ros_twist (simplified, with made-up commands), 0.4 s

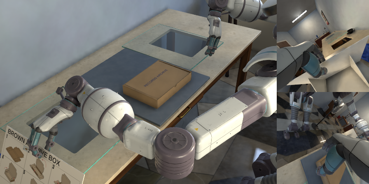R 573 -244 211, 25 10 -96, -56 83 -6, 80, tips 21 8 153, 30 108 155, 6 108 154. L 647 833 256, -1 41 -91, 3 -91 -41, 24, tips 22 -36 153, 30 -80 154, 6 -80 155. Base. Camera -171 1246 1102, 53 -62 -59, -78 -63 -4

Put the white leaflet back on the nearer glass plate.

right_twist: {linear: {x: 0.000, y: 0.000, z: 0.000}, angular: {x: 0.00, y: 0.00, z: 0.00}}
right_gripper: {position: 0.080}
right_thumb: {thumb_x: 0.000, thumb_y: 0.000, thumb_z: 0.000}
right_index: {index_x: 0.000, index_y: 0.000, index_z: 0.000}
right_middle: {middle_x: 0.000, middle_y: 0.000, middle_z: 0.000}
left_twist: {linear: {x: 0.000, y: 0.007, z: -0.012}, angular: {x: 0.00, y: 0.00, z: 0.00}}
left_gripper: {position: 0.023}
left_thumb: {thumb_x: 0.000, thumb_y: -0.004, thumb_z: -0.001}
left_index: {index_x: 0.000, index_y: 0.000, index_z: 0.000}
left_middle: {middle_x: 0.000, middle_y: 0.002, middle_z: 0.000}
cmd_vel: {linear: {x: 0.000, y: 0.000}, angular: {z: 0.000}}
